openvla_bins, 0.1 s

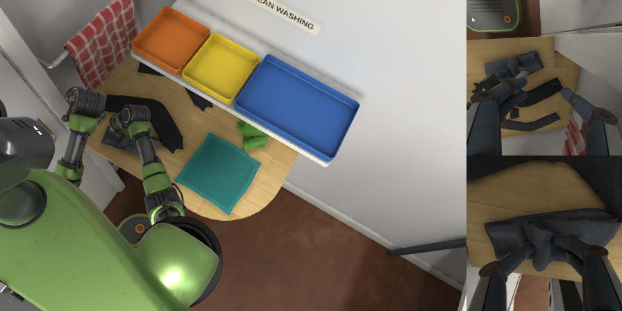R -422 -72 1318, -12 36 93, 96 27 2, 30, tips 0 -24 146, 12 23 147, -12 23 147. L -498 -152 1157, -14 19 97, -76 -64 2, 53, tips 0 36 146, 12 -35 147, -12 -35 147. Base. Camera 1284, 11 -36 -93

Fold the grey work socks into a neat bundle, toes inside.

127 128 128 128 128 128 78 128 126 128 128 130 128 128 130 128 128 128 128 128 128 128 108 128 128 128 128 128 128 128 128 128 128 128 128
